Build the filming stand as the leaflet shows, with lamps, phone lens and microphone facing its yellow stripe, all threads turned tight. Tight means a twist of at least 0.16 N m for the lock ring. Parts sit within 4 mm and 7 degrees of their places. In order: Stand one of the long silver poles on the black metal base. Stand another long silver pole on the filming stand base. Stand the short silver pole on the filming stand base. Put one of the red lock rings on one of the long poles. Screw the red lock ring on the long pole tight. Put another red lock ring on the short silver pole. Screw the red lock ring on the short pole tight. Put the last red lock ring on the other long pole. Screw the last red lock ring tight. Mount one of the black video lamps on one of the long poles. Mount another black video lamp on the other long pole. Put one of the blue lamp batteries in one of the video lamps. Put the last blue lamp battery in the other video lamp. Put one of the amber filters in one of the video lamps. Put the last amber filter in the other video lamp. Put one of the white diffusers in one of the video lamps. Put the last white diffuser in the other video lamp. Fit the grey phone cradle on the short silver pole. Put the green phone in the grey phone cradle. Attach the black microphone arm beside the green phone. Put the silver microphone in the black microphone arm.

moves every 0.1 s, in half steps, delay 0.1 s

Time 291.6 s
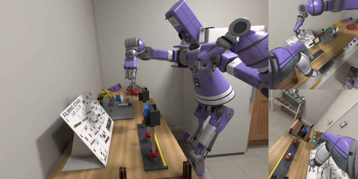C514 R496537437497600500486500401030t514516624i515578626m506543574r490540566e521503529 L580528427506597524597500477030t515484624i515422625m507457574r490460566e643542394

B500482485
hold
hold
hold
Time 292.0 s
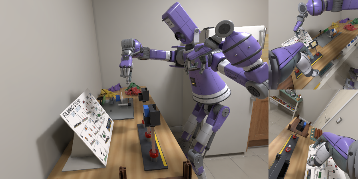C514 R491536449498600499482499402030t514516624i515578626m506543574r490540566e519503541 L575528435507597524596500473030t515484624i515422625m507457574r490460566e635542401

hold
hold
hold
hold
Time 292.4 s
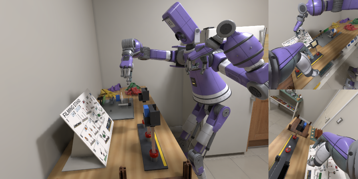C514 R491537448498600500482499402030t514516624i515578626m506543574r490540566e519503540 L575528434507597524596500474030t515484624i515422625m507457574r490460566e635542400

hold
R494506525498506498500 L500520500500512500500
R484510556496512497500 L497540504500526500500e510522512
R474516589495518495500 L495564505500542500500e522526516
